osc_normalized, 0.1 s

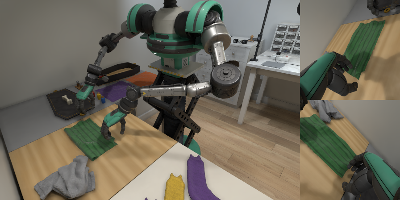R 468 -211 824, 1 0 -100, 98 20 1, 39, tips 15 20 124, 21 74 125, 4 74 125, -13 75 122, -28 76 110. L 478 64 824, 0 0 -100, -81 59 0, 40, tips 15 -19 124, 21 -74 125, 4 -74 125, -13 -75 122, -28 -77 109. Base. Camera 772 616 1330, -59 -63 -50, -71 70 -5

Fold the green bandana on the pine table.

[-0.012, 0.008, 0.039, 0.000, 0.003, 0.083, 0.18, 0.000, 0.000, 0.000, 0.000, 0.000, 0.000, 0.000, 0.000, 0.000, 0.000, 0.000, 0.000, 0.000, 0.000, 0.000, 0.010, 0.023, 0.039, 0.000, -0.002, -0.091, 0.16, 0.000, 0.000, 0.000, 0.000, 0.000, 0.000, 0.000, 0.000, 0.000, 0.000, 0.000, 0.000, 0.000, 0.000, 0.000, 0.000, 0.000, 0.000]
